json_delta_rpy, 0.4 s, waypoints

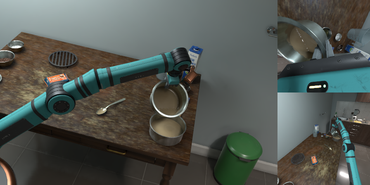R 1038 -225 221, 12 36 -93, 31 87 38, 14. Camera 140 -1178 1172, 48 62 -62, 84 -52 13

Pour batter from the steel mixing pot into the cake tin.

{"arm": {"position": {"x": 4.9, "y": 16.1, "z": -32.6}, "rotation": {"roll": -16.6, "pitch": 5.8, "yaw": -0.9}, "grip": 0.00}}
